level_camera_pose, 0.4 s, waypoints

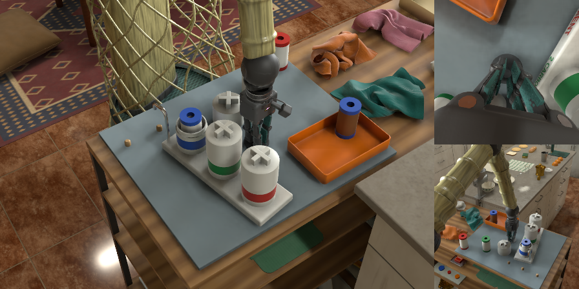R 78 1100 1033, -1 100 1, -71 0 -70, 13. Camera 1940, -2 74 67, 100 2 0
R520775508499600501429500430013

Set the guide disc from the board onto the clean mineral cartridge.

R511751511499600501429500430007
